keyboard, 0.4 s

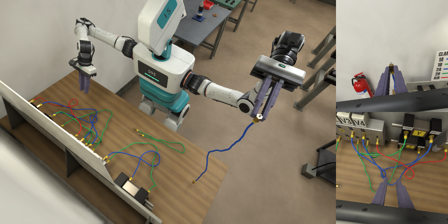R -411 854 719, -20 94 -29, -83 0 56, 26. L 284 391 279, -46 31 -83, -88 0 48, 13. Base. Camera 1095, 8 82 57, 100 -9 0

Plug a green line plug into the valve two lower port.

L> f3 w1 x12
